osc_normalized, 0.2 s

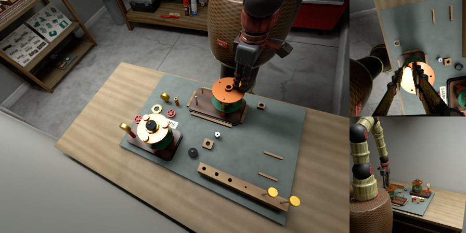R 378 234 184, 0 -1 -100, 98 21 0, 27. Base. Camera 753 421 668, -22 -47 -85, -72 67 -19

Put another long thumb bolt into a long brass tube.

[-0.011, 0.006, 0.119, 0.014, -0.010, 0.012, 0.59, 0.000, 0.000, 0.000]
